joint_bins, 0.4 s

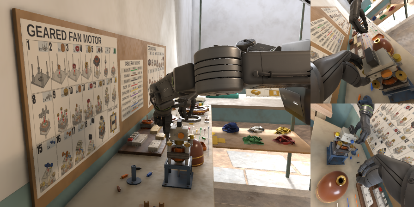R joints 127 67 -144 122 -94 27 -172, 463 -223 203, 4 4 -100, 71 70 6, 8, tips 12 30 104, 20 51 105, 5 50 104, -9 36 47, -18 35 43. L joints 91 25 -105 89 110 -38 -24, 521 -33 181, -3 -7 -100, -22 97 -6, 30, tips 12 -17 104, 20 -60 105, 6 -61 105, -8 -34 53, -18 -33 48. Torso joints 766. Camera 385 840 453, 20 -96 -18, -98 -20 0

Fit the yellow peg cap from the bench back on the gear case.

128 128 128 128 128 128 128 0 128 128 128 128 128 128 128 128 128 128 128 128 128 128 128 132 129 131 129 130 124 129 96 128 127 128 127 128 128 128 128 128 128 128 129 128 128 129 128
